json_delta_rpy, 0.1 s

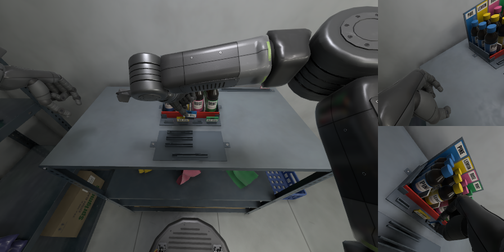R 481 26 994, 4 -35 -94, 99 -8 8, 0, tips 16 40 124, 17 54 126, 6 45 62, -10 43 56, -22 42 51. L 425 361 1056, 1 -17 -98, -100 -2 0, 22, tips 15 -21 124, 15 -73 126, 6 -43 74, -10 -40 66, -22 -39 59. Base. Head 2 40. Camera 140 5 1292, 67 2 -74, 3 -100 0

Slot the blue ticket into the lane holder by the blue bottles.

{"right": {"position": {"x": 3.7, "y": 23.1, "z": 0.0}, "rotation": {"roll": 0.0, "pitch": 0.1, "yaw": -0.5}}}
